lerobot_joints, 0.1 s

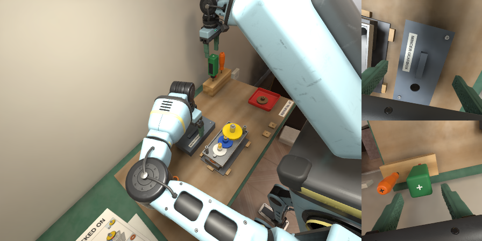R joints 126 26 -87 44 -88 103 -161, 658 -300 262, 0 0 -100, 0 100 0, 64. L joints 114 17 -90 84 89 -90 -21, 531 47 125, 0 1 -100, 100 2 0, 110. Torso joints 424. Base. Camera 210 320 706, 51 -37 -78, -74 -65 -17
{"right_j1.pos": 126.3, "right_j2.pos": 25.7, "right_j3.pos": -87.4, "right_j4.pos": 44.3, "right_j5.pos": -88.1, "right_j6.pos": 102.8, "right_j7.pos": -160.7, "right_grip.pos": 58, "left_j1.pos": 114.2, "left_j2.pos": 16.7, "left_j3.pos": -90.0, "left_j4.pos": 84.2, "left_j5.pos": 89.4, "left_j6.pos": -90.0, "left_j7.pos": -21.2, "left_grip.pos": 100, "t1.pos": 424.1, "forward.pos": 0.0, "left.pos": 0.0, "turn_left.pos": 0.0}

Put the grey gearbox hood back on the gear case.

{"right_j1.pos": 126.3, "right_j2.pos": 25.7, "right_j3.pos": -87.4, "right_j4.pos": 44.3, "right_j5.pos": -88.1, "right_j6.pos": 102.8, "right_j7.pos": -160.7, "right_grip.pos": 58, "left_j1.pos": 112.3, "left_j2.pos": 14.9, "left_j3.pos": -90.7, "left_j4.pos": 82.8, "left_j5.pos": 87.7, "left_j6.pos": -88.3, "left_j7.pos": -21.0, "left_grip.pos": 100, "t1.pos": 424.1, "forward.pos": -0.1, "left.pos": -0.1, "turn_left.pos": 0.0}
